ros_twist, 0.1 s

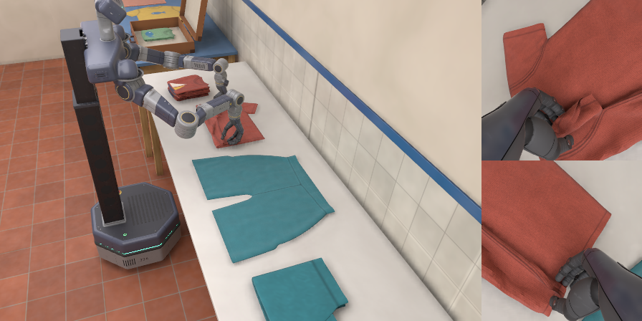R 499 -261 33, -61 1 -79, 79 0 -61, 25, tips 15 27 125, 21 66 126, 4 67 126, -12 66 122, -28 66 110. L 533 44 35, -61 0 -79, -79 1 61, 24, tips 15 -27 124, 21 -66 125, 4 -66 125, -12 -66 122, -28 -67 110. Base. Camera -13 -1881 1226, 27 74 -62, 94 -33 1

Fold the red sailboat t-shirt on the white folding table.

right_twist: {linear: {x: 0.005, y: -0.004, z: -0.002}, angular: {x: 0.00, y: -0.06, z: 0.00}}
right_gripper: {position: 0.023}
right_thumb: {thumb_x: 0.000, thumb_y: 0.000, thumb_z: 0.000}
right_index: {index_x: 0.000, index_y: 0.000, index_z: 0.000}
right_middle: {middle_x: 0.000, middle_y: 0.000, middle_z: 0.000}
right_ring: {ring_x: -0.001, ring_y: 0.016, ring_z: -0.002}
right_little: {little_x: 0.000, little_y: 0.000, little_z: 0.000}
left_twist: {linear: {x: 0.012, y: 0.003, z: 0.001}, angular: {x: 0.00, y: -0.06, z: 0.00}}
left_gripper: {position: 0.024}
left_thumb: {thumb_x: 0.000, thumb_y: 0.000, thumb_z: 0.000}
left_index: {index_x: 0.000, index_y: 0.000, index_z: 0.000}
left_middle: {middle_x: 0.000, middle_y: 0.000, middle_z: 0.000}
left_ring: {ring_x: 0.000, ring_y: 0.000, ring_z: 0.000}
left_little: {little_x: -0.003, little_y: -0.011, little_z: 0.000}
cmd_vel: {linear: {x: 0.000, y: 0.000}, angular: {z: 0.00}}
